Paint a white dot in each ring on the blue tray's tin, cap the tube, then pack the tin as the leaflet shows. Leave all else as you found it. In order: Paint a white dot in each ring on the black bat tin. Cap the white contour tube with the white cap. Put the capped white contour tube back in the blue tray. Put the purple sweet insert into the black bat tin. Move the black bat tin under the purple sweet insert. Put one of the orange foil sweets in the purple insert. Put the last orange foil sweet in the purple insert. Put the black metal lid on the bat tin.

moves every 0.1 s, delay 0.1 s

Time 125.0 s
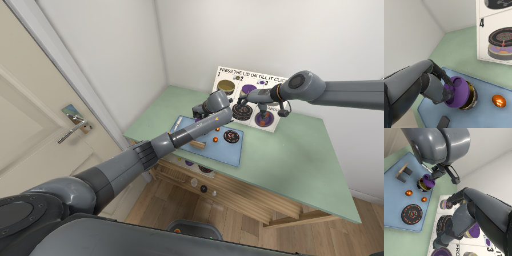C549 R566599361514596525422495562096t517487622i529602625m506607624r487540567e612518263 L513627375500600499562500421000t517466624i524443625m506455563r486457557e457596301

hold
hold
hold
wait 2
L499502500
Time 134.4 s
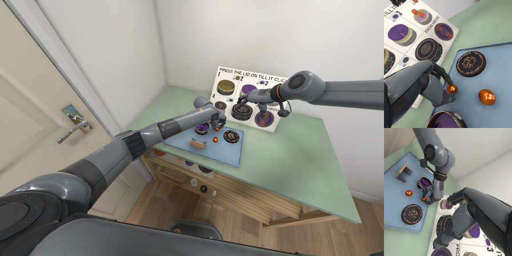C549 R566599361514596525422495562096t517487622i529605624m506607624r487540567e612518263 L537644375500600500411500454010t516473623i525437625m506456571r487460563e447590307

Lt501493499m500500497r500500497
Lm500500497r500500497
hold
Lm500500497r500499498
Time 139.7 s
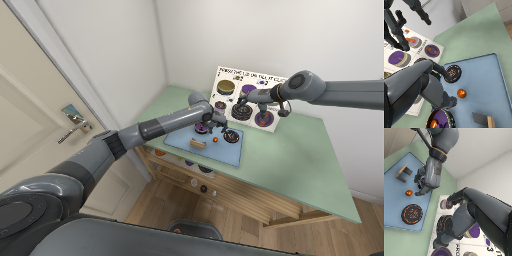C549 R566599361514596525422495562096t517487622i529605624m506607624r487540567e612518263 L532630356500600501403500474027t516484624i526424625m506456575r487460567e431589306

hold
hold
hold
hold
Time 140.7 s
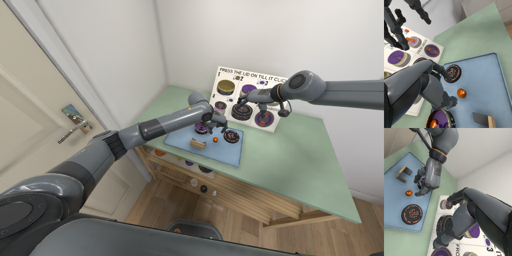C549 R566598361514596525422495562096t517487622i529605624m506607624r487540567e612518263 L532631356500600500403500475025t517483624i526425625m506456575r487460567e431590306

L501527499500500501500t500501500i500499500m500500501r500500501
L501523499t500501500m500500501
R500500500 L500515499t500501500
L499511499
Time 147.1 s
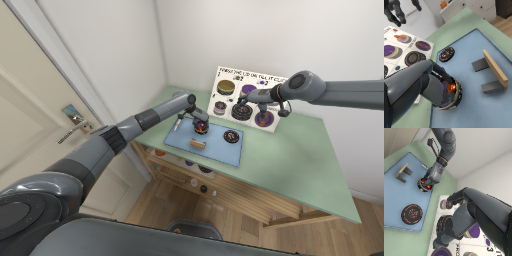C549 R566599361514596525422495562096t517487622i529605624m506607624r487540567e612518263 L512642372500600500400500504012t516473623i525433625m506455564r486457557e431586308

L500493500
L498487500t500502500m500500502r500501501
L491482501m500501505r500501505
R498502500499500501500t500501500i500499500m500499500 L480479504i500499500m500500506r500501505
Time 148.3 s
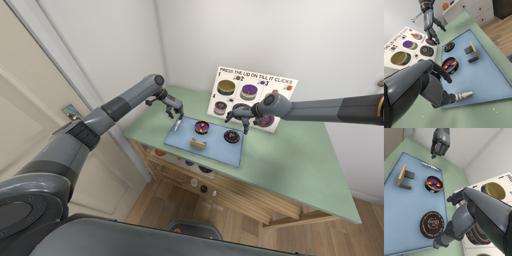C549 R556626361500600500435500576096t517488622i529603624m506606624r487540567e608531278 L475628381500600500400500502015t516476623i525432625m506456575r487460566e413578305

R500509500 L498499500
hold
L500500500
hold
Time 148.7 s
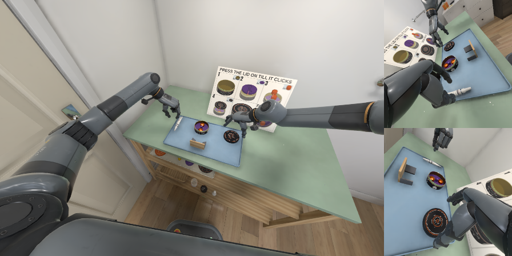C549 R556632361500600500435500576096t517488622i529603624m506606624r487540567e608535279 L472627382500600500400500502016t516476623i525432625m506456575r487460567e412577304

hold
hold
hold
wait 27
R500505499
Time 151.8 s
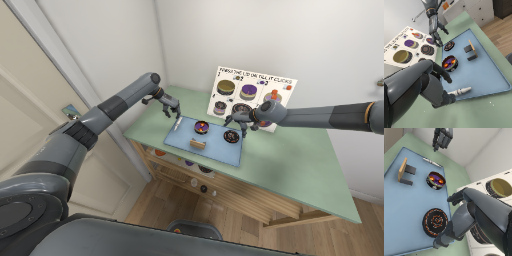C549 R556632361500600500435500576096t517488622i529603624m506606624r487540567e608535279 L472627382500600500400500502016t516476623i525432625m506456575r487460567e412577305

R500511499
R499520500
R499526500
R499523500
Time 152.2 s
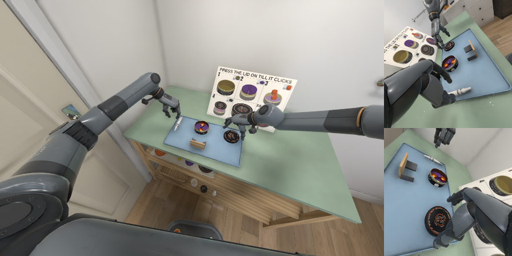C549 R556638361500600500435500576096t517488622i529603624m506606624r487540567e608539280 L472627382500600500400500502016t516476623i525432625m506456575r487460567e412577305

R500515500
R499510499
R500508499
R500504500
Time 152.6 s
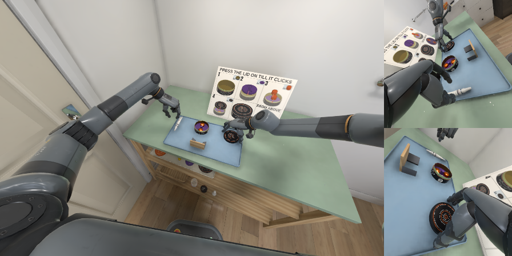C549 R556645361500600500435500576096t517488622i529603624m506606624r487540567e607545281 L472627382500600500400500502016t516476623i525432625m506456575r487460567e412577305

hold
hold
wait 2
R500501500
hold
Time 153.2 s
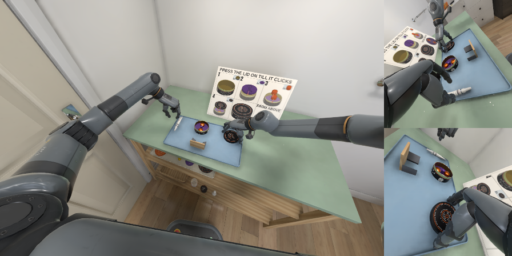C549 R556645361500600500435500576096t517488622i529603624m506606624r487540567e607546282 L472627382500600500400500502016t516476623i525432625m506456575r487460567e412577305

hold
R500501499t500502501i500501500m500499500
Rt500511502i500496500m500494500
hold
R500501500i499494500
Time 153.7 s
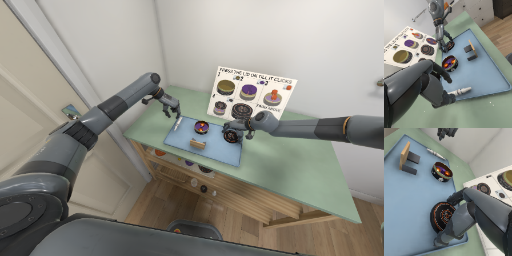C549 R556646361500600501435499576089t517496624i528600625m506603624r487540567e607546282 L472627382500600500400500502016t516476623i525432625m506456575r487460567e412577305

Rt499500500i500499500m500494501
Rt500499500m500494501
hold
Rm500494500
hold
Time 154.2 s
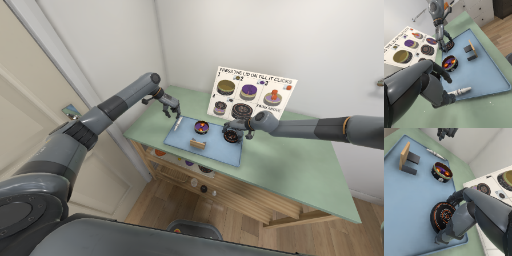C549 R556646361500600501435499576088t517495623i528600624m506601624r487540567e607546282 L473627382500600500400500502016t516476623i525432625m506456575r487460567e412577305

hold
Rt500504501i500498501m500498501
Rt500509501i500496501m500496501r500500498
Rt500513502i500494501m500494501r500500497
hold
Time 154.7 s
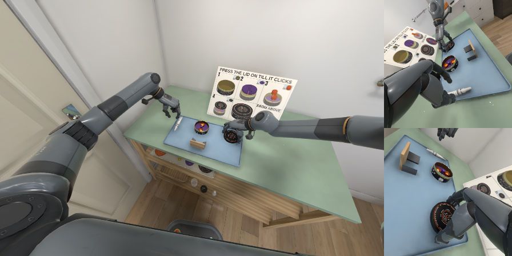C549 R556646361500600501435499576086t517497624i528599625m506600624r487540566e607546282 L472627382500600500400500502016t516476623i525432625m506456575r487460567e412577305

Rt500510501i500494501m500493500r500500497
Rr500500497
Rt501510501
Rm500493501r500500497
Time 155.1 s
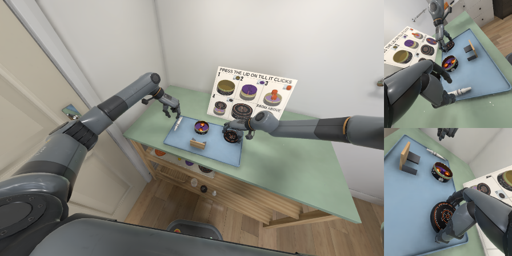C549 R556646361500600501435499576085t516498624i528599625m506600624r487540562e607546281 L473627382500600500400500502016t516476623i525432625m506456575r487460567e412577305

R501498500
R501492500
R500482500r500501498
R498472500
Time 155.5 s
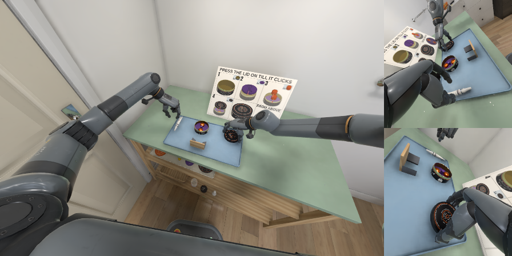C549 R556643361500600500435500576085t517497624i528598625m506599625r487540560e607545281 L472627382500600500400500502016t516476623i525432625m506456575r487460567e412577305

R490472504499496500500
R477480509499489500500r500501498
R463488514500482500500
R454495517500477499500
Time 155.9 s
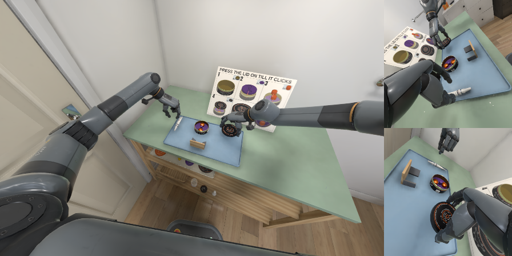C549 R549633364500600500427500568085t517497624i528598625m506599625r487541557e605539283 L472627382500600500400500502016t516476623i525432625m506456575r487460567e412577305

R450498519500475499500
R448497519500475500500
R449497518500475500500
R449497519500475500500
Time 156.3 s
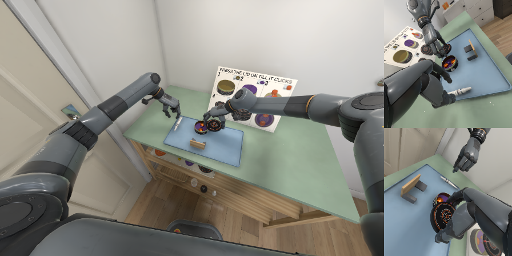C549 R527632371501600499407501536085t517497624i528598625m506599625r487542557e591546294 L472627382500600500400500502016t516476623i525432625m506456575r487460567e412577305

R463498514500482500500
R483499506
R498499501501499500500
hold
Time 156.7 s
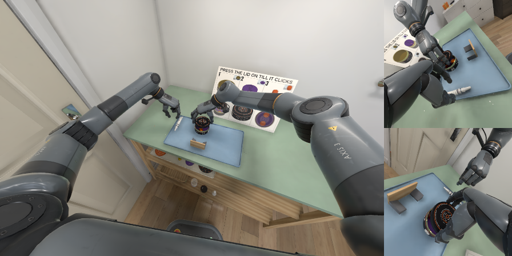C549 R514631376501600499401501515085t517497624i528598625m506599625r487542557e574554301 L473627382500600500400500502016t516476623i525432625m506456575r487460567e412577304

hold
hold
hold
R499500501
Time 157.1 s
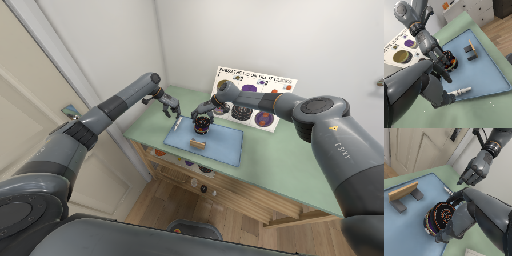C549 R514631376501600500401501515085t517497624i528598625m506599625r487542557e573554302 L473627382500600500400500502016t516476623i525432625m506456575r487460567e412577305

R500500501
hold
hold
hold
R500502500t501519501i499490501m500490500r500501501
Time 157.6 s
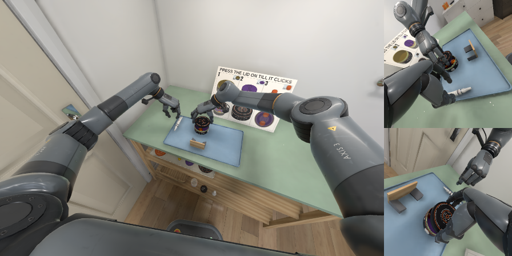C549 R514631376501600500401501515085t517497624i528598625m506599625r487542557e573555302 L472627382500600500400500502016t516476623i525432625m506456575r487460567e412577305

R500504499t501527501i499486502m500486500
R500505499t501528501i499486502r500501500
R500505499t501528500i499486502m500485500
R499505499
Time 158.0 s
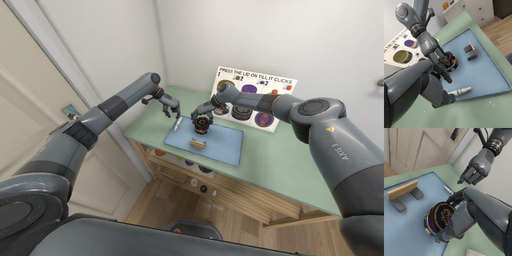C549 R514634376501600500401501515084t516498624i528597625m506598625r486543557e573556302 L472627382500600500400500502016t516476623i525432625m506456575r487460567e412577305

R499505499t502528500
R500506499
R500506500
R499505500
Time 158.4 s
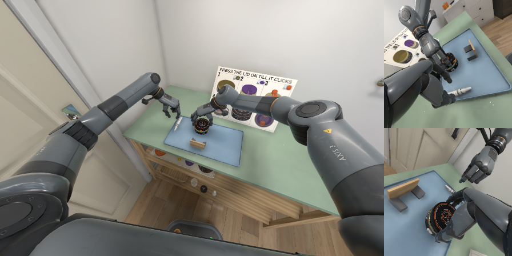C549 R514636376501600500401501516083t516498624i528598625m506598625r486543557e572557302 L472627382500600500400500502016t516476623i525432625m506456575r487460567e412577305

R499505499
R500505499
R500505500
R500504500
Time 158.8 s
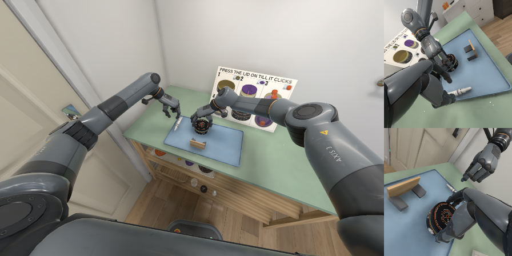C549 R514638376501600500401501515083t516498624i528598625m506598625r486543557e572559302 L472627382500600500400500502016t516476623i525432625m506456575r487460567e412577305

R500503500
R500503500
R500504500
R500504500
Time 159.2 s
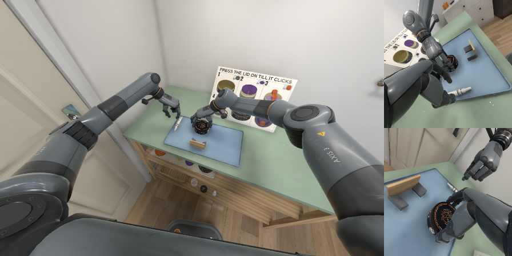C549 R514640376501600500401501516083t516498624i528598625m506598625r486543557e571561302 L472627382500600500400500502016t516476623i525432625m506456575r487460567e412577305

R500506500
R500507500
R500508500
R501510500t503528500
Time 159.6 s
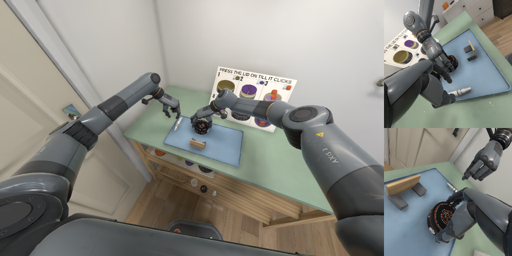C549 R514640377500600500401500516084t516498624i528597625m506598625r486543557e571561302 L472627382500600500400500502016t516476623i525432625m506456575r487460567e412577305

R501511500
hold
hold
R501508500t502520501i499490501m500490500
R500506500t500506501i500497501m500497501
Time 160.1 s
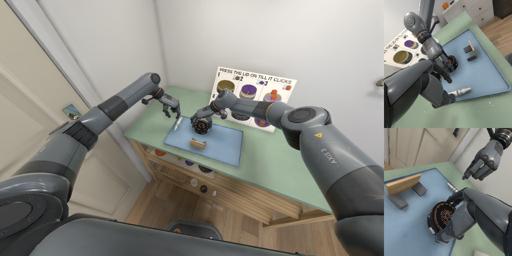C549 R514640377500600500401500515084t517498624i528597625m506598624r486543557e570562302 L472627382500600500400500502016t516476623i525432625m506456575r487460567e412578306

R500504500t500499500i500501500m500501500
R500502500t500499500i500502500m500502500
R500499500t500499500i500502500m500502500
R500496500t500499500m500502500
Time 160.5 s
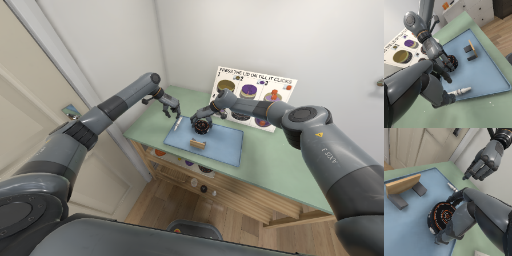C549 R513641376501600500401501515088t517495623i528599625m506599625r486543557e570561302 L472627382500600500400500502016t516476623i525432625m506456575r487460567e412577305

R500491500t500494499i500505499m500506500r500499502
R500486499t500494499r500499505
R499476494i500504499r500499505
R498465489r500499505
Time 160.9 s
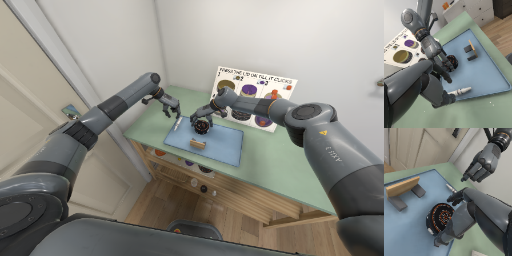C549 R513636376501600500401501515096t517489622i529604624m506605625r487542560e574556302 L472627382500600500400500502016t516476623i525432625m506456575r487460567e412577305

R495459483r500499505
R493459480r500499504
R494469483r500499503
R496481490
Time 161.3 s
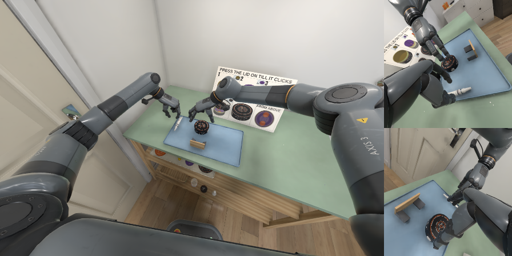C549 R511620369501600500401501516096t517488622i529605624m506606625r487541565e580544300 L472627382500600500400500502016t516476623i525432625m506456575r487460567e412577305

R498492496
R500498499
hold
hold
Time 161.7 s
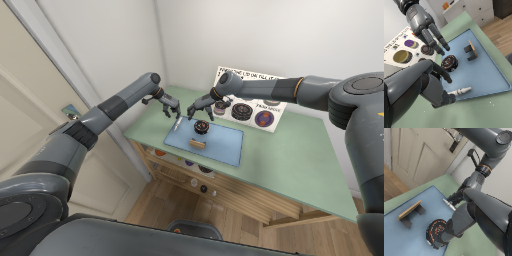C549 R510615366501600500401501515096t517488622i529605624m506606625r487540566e582540298 L473627382500600500400500502016t516476623i525432625m506456575r487460567e412577305

hold
hold
L500494497t501506500i501493500
L501487494t500512500i501488500
L503477490t500515500i501485500
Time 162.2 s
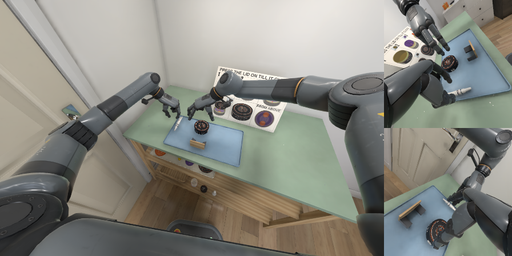C549 R510615366501600500401501515096t517488622i529605624m506606625r487540566e582540298 L473625381500600500400500502020t517479623i526428625m506456575r487460567e410577304

L503470487t500511500
L503474488
L502484492
L501492497
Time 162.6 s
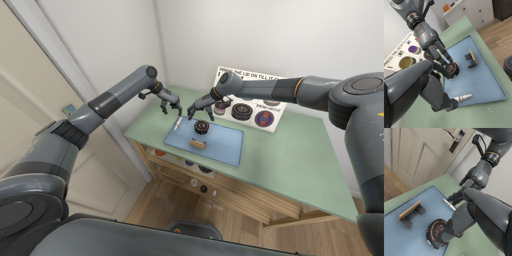C549 R510615367501600500401501515096t517488622i529605624m506606625r487540566e582540299 L474615377500600501400500502038t517491623i527416625m506456575r487460567e407574303

L500498499
hold
hold
hold
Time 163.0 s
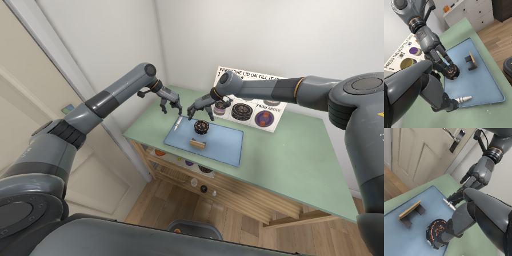C549 R510615366501600500401501515096t517488622i529605624m506606625r487540566e582540298 L474613376500600500400500502039t517492623i527416625m506456575r487460567e406574302

hold
hold
hold
hold
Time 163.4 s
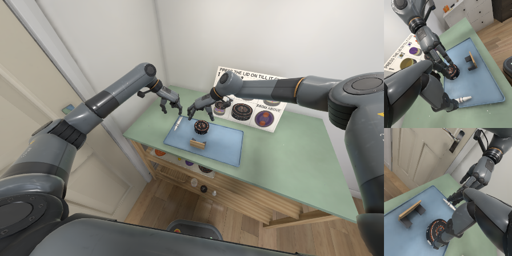C549 R510615367501600500401501515096t517488622i529605624m506606625r487540566e582540298 L474613376500600500400500502039t517492623i527416625m506456575r487460567e406574302

hold
hold
hold
hold
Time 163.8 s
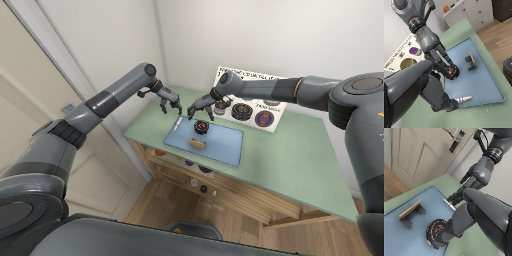C549 R510615367501600500401501515096t517488622i529605624m506606625r487540566e582540298 L474613376500600500400500502039t517492623i527416625m506456575r487460567e406574302

done
